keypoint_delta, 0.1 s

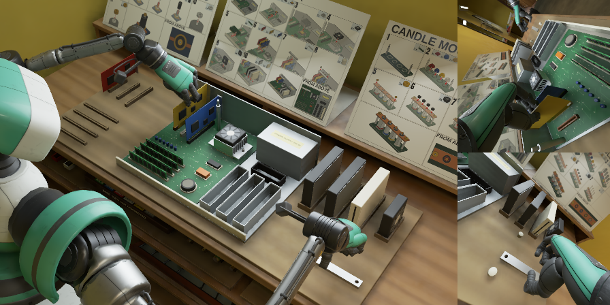R 228 967 723, 1 100 0, 61 0 79, 18, tips 17 24 107, 17 70 107, 6 44 74, -10 40 66, -21 39 59. L -109 898 1188, 26 91 33, -79 0 62, 0, tips 15 -40 124, 24 -51 126, 6 -52 125, -10 -43 55, -22 -42 50. Base. Camera 1026, 0 68 74, 100 0 0

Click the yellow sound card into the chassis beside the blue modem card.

R500500500503500503497500496t500500500i500500500m500500500l500500500 L499500500502500500502500500t502483493i498508497m500508497r500500500l500500500 B500500500
